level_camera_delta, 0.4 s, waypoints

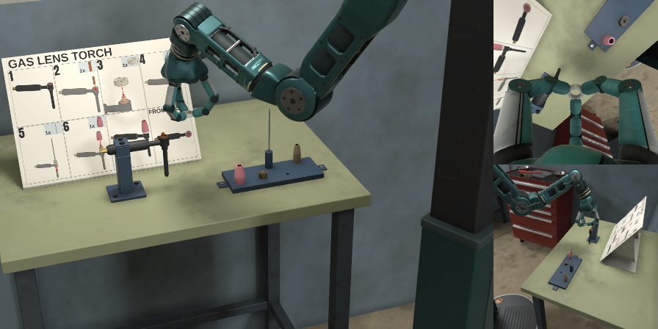R -142 736 1630, 1 100 0, 45 -1 -89, 20, tips 0 -19 135, 16 9 136, -16 9 136. Base. Camera 1771, -1 46 89, 100 2 0

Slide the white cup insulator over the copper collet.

R451514508499485501485t500503499i496496498m504496498 B500500500
